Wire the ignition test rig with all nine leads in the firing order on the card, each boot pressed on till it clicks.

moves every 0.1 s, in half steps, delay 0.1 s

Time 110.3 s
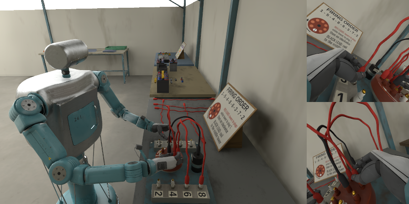C524 R521643421541532585591484462017t514532624i523565626m504563625e408636393 L519651470531517407405512470017t518469625i521436626m504439624e431652560

R483490465t501492500i499506499m500507500 L490488531t499506500i500493499m500493501
R480486457i499504499m500504500 L491474533t498505500i500495500
R479480450 L494456527t498503500i500498500
R477466445t500499500i499499500 L496432516t498501500i500501500e532466544
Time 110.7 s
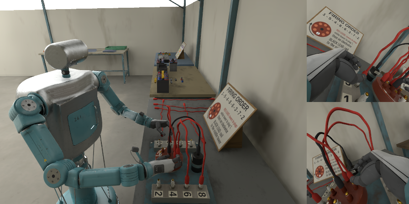C524 R518639412541532585591484462029t515525624i522570625m504569626e404636388 L517645476531517407405512470029t517475625i521430626m504432625e431648568

R477452445 L497412506e549458541
R485432461 L499400501e556454534
R492414479 L500396500e559452525
R496400493 L501394501e557450518
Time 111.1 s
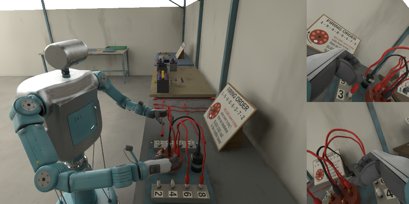C524 R514626404541532585591484462029t515525624i521569626m504569625e402631380 L517625477531517407405512470029t516475625i521431626m504432625e443639575

R499394499 L500394500e557450513
R500390500 L500392500e555450506
R500392500 L500394500e555450500
R500392500 L500394500e554450496
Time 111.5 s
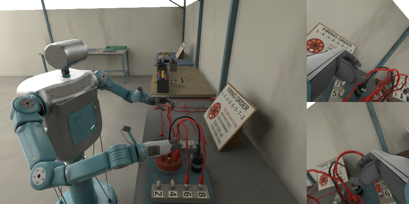C524 R514603404541532585591484462029t515525624i521569626m504569625e405621374 L517603477531517407405512470029t516475625i521431626m504432625e454629576

R500392500 L500394500e553450490
R500394500e524440484 L500396500e551450484
R499400501 L500402500e545452482
R499422501 L500424500e535460483
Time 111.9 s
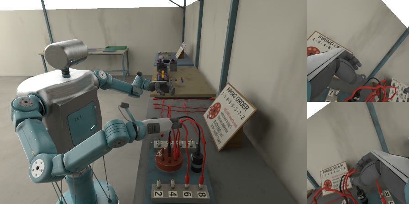C524 R514581404541532585591484462029t515525624i521569626m504569625e410609371 L517581477531518407405512471029t516475625i521431626m504432625e465618573

R500448500 L500448500
R501476499 L501476501
R500490500
L500498500
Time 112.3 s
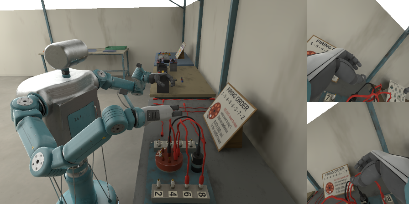C524 R514574404541532585591484462029t515525624i521569626m504569625e412605371 L517574477531518407405512471029t516475625i521431626m504432625e468614572

hold
hold
B496505497
B489513493
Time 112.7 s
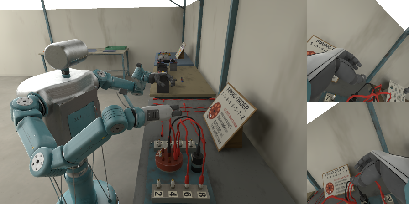C524 R514574404542532585591484462029t515525624i521569626m504569625e412605371 L516574477531518407405512471029t516475625i521431626m504432625e468614572

L499500504 B482523488
B476532483
B470540479
B465545476
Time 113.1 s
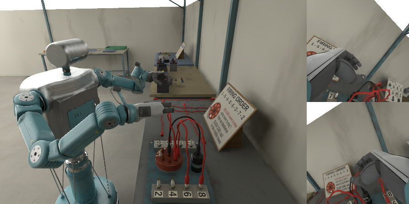C524 R505574413546532583589484457029t515525624i521569626m504569625e402605385 L512575486526518405404512475029t516475625i521431626m504432625e468614583

B462549474
B461551472
B461552472
B462550473
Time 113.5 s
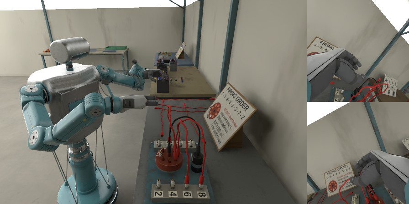C524 R492574429552532579585484450029t515525624i521569626m504569625e386605410 L504574501519517403402512483029t516475625i521431626m504432625e469614601

B465546475
B469541478
B474535482
B480526486
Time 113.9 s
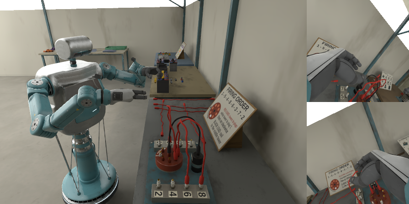C524 R482574443558532575582484444029t515525624i521569626m504569625e376605431 L499574515512517402401512490029t516475625i521431626m504432625e471614616

B487517490
B494508495
hold
hold
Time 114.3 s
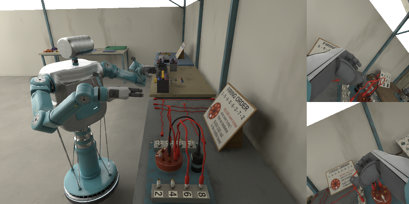C524 R479574447559532574580484443029t515525624i521569626m504569625e373605437 L498574518510517402401512492029t516475625i521431626m504432625e471614620

hold
hold
hold
hold
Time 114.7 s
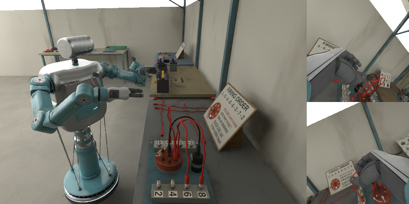C524 R479574447559532574581484443029t515525624i521569626m504569625e373605436 L498574518510517402401512492029t516475625i521431626m504432625e471614620

L505504521507508501500t499501500i500499500m501499500
L510508542516518501500i500498500m501498500
L511510558521524501500
L510514562523526502500t500501500m500499500
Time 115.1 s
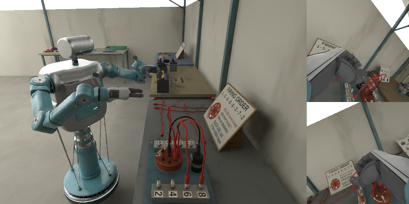C524 R479574447559532574581484443029t515525624i521569626m504569625e373605437 L499576525500527404401512504031t515476625i521430626m504430625e469607633

L510518565524528501500
L512522566525528499500
L512524566524528498500
L513526565524530498500
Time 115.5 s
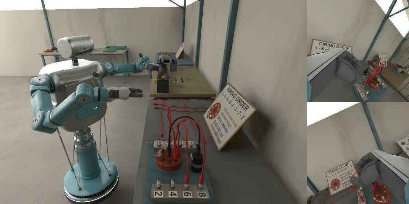C524 R479574447559532574581484443029t515525624i521569626m504569625e373605437 L501581539481543412404510525032t515477625i521429626m504430625e460591650

L513528562524530495500
L510530559524532492500
L509534558524532492500
L509534558524532492500
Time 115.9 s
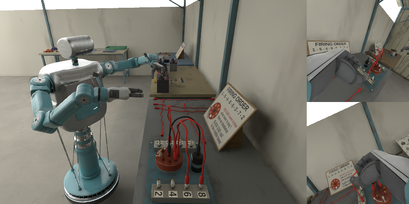C524 R479574447559532574581484443029t515525624i521569626m504569625e373605437 L503588552466558426412508547032t515477625i521429626m504430625e456584655

L507534556522532491500
L507536554521532490500
L507540554519532488500
L507540551519532485500
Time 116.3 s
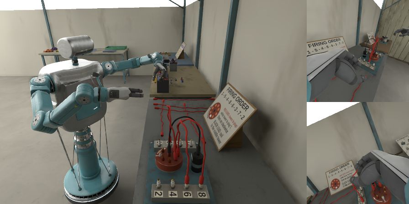C524 R479574447559532574581484443029t515525624i521569626m504569625e373605437 L504596565456571445425505566032t515477625i521429626m504430625e457586654

L507542551519532485500
L507542548518530484500
L506544547517530485500
L506544547515532484500
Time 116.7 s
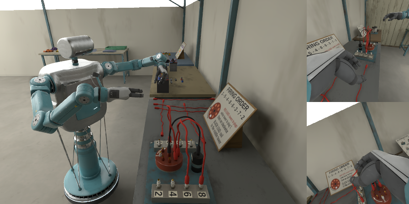C524 R479574447559532574581484443029t515525624i521569626m504569625e373605437 L506606576454582464442503582032t515477625i521429626m504430625e459590652

L506546547514532483500
L504546542514532483500
L503548541512532481500
L504548540511532480500
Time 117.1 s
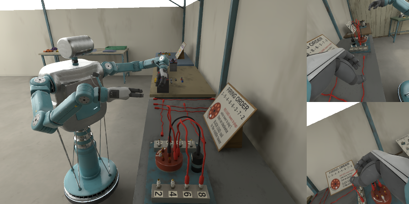C524 R479574447559532574581484443029t515525624i521569626m504569625e373605437 L507616586459590482463502593032t515477625i521429626m504430625e460592650

L504550540508532480500
L502550538508532480500
L501550534506532479500
L501550534505532480500e493494507
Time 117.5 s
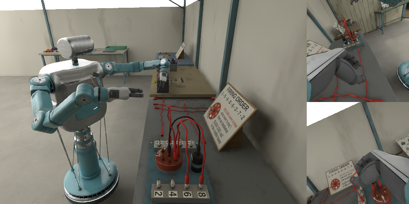C524 R479574447559532574581484443029t515525624i521569626m504569625e373605437 L508627594471596495486501599032t515477625i521429626m504430625e459593651

L501552531502532480500
L501552528501532479500
L501554525501532479500
L499554524498532479500
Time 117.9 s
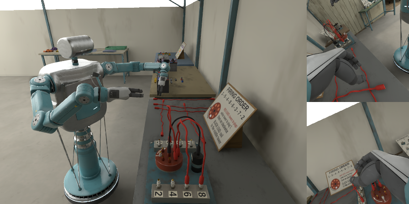C524 R479574447559532574581484443029t515525624i521569626m504569625e373605437 L509638600485599502510500600032t515477625i521429626m504430625e458592653

L499554518497532480500
L499554516495530482500
L499558510497522486500
L499558504500512492500
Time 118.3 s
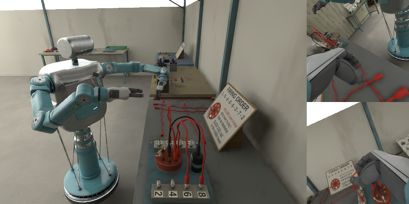C524 R479574447559532574581484443029t515525624i521569626m504569625e373605437 L509650604498600500530500596032t515477625i521429626m504430625e457594653

L499538501500506497500
hold
hold
hold
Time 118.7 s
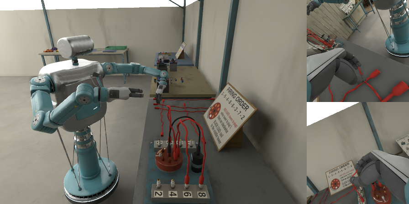C524 R479574447559532574581484443029t515525624i521569626m504569625e373605437 L509655604499600500532500595032t515477625i521429626m504430625e457596653

L496508504
L489520509
L482534513
L479544516499502499500
L483548512
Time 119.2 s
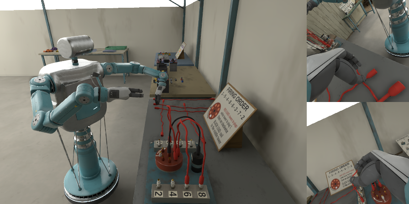C524 R479574447559532574581484443029t515525624i521569626m504569625e373605437 L506660606499600500532500595032t515477625i521429626m504430625e455594655

L490548507
L497542503
L500532500
L500520500
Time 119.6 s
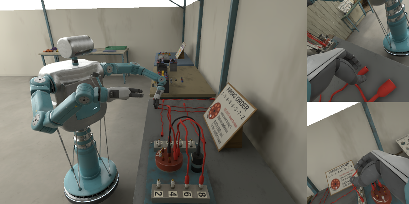C524 R479574447559532574581484443029t515525624i521569626m504569625e373605437 L505669607500600500533501594032t515477625i521429626m504430625e455598654

L500512500
L500506500
hold
hold
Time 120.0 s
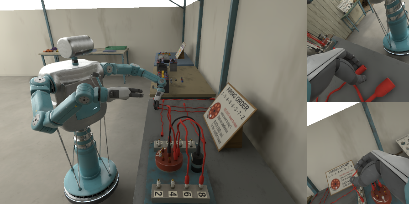C524 R479574447559532574581484443029t515525624i521569626m504569625e373605437 L505671607500600500533500594032t515477625i521429626m504430625e455599654

Lt500494500i500506500m500505500
hold
Lt500494500i500506500m500505500
Lt500494500i500506500m500505500
Lt500494500i500506500m500505500
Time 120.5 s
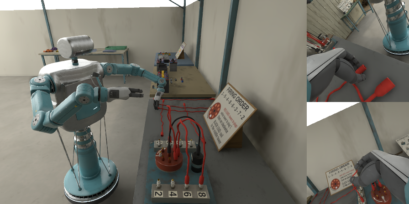C524 R479574447559532574581484443029t515525624i521569626m504569625e373605437 L505671608500600500533500594022t515473625i521436626m504436625e455599654

Lt500493500i500507500m500505500
Lt500492499i500507500m500505500
Lt500495498i500502499m500501499
Lt501488496i499506497m500502498
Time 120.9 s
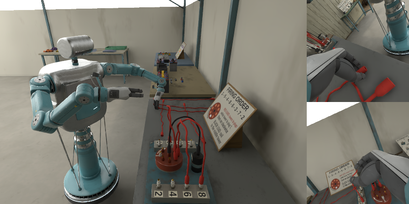C524 R479574447559532574581484443029t515525624i521569626m504569625e373605437 L505671607500600500533500594015t515471626i521441626m504440626e455599654

Lt502480493i499511495m500505497
Lt502475491i499514494m500507497
Lt502477492
hold
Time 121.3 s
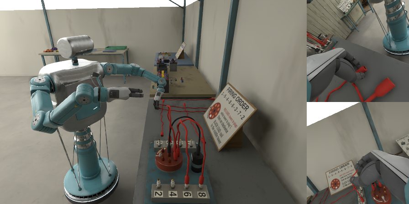C524 R479574447559532574581484443029t515525624i521569626m504569625e373605437 L505671607500600500533500594013t515468624i521442625m504440625e455599654

hold
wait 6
L499492499
L500474497
L497456486500496500500t502484495i500510497m500505498
